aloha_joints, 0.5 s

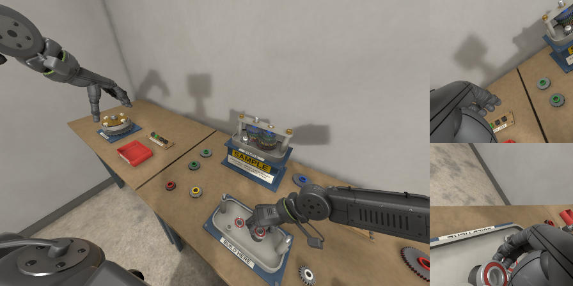R joints 98 36 -120 118 110 -33 -42, 361 -25 66, 0 0 -100, -27 96 0, 33, tips 13 15 104, 20 60 106, 5 61 105, -8 35 48, -18 35 43. L joints 41 123 -18 112 118 -67 10, 364 438 395, 0 0 -100, -100 0 0, 81, tips 13 10 103, 18 -89 104, 3 -90 105, -11 -90 102, -24 -88 86. Torso joints 768. Base. Camera 133 36 571, 73 30 -62, 39 -92 0
[0.711, 2.154, -0.314, 1.960, 2.063, -1.172, 0.173, 1.00, 0.013, 0.010, 0.103, 0.018, -0.089, 0.104, 0.003, -0.090, 0.105, -0.011, -0.090, 0.102, -0.024, -0.088, 0.086, 1.716, 0.631, -2.098, 2.067, 1.924, -0.574, -0.735, 0.41, 0.013, 0.015, 0.104, 0.020, 0.060, 0.106, 0.005, 0.061, 0.105, -0.008, 0.035, 0.048, -0.018, 0.035, 0.043, 0.768, 0.000, 0.000, 0.000]

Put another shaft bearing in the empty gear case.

[0.712, 2.154, -0.316, 1.960, 2.063, -1.171, 0.173, 1.00, 0.013, 0.010, 0.103, 0.018, -0.089, 0.104, 0.003, -0.090, 0.105, -0.011, -0.090, 0.102, -0.024, -0.088, 0.086, 1.714, 0.620, -2.095, 2.067, 1.921, -0.574, -0.730, 0.23, 0.014, 0.031, 0.101, 0.019, 0.053, 0.103, 0.005, 0.052, 0.102, -0.008, 0.035, 0.048, -0.018, 0.035, 0.043, 0.768, 0.000, 0.000, 0.000]
